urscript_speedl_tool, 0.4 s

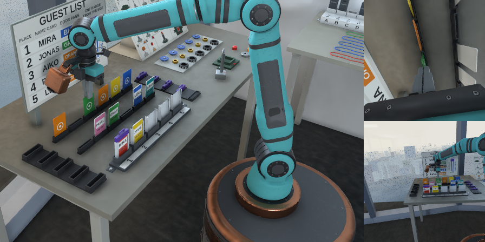R -279 790 1282, 0 100 0, 87 0 -50, 1. Camera 1666, 3 57 82, 100 -6 0

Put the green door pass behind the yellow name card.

speedl(in_tool([-0.004, 0.023, -0.111, 0.00, 0.00, 0.00]), a=5)
rq_move(255)
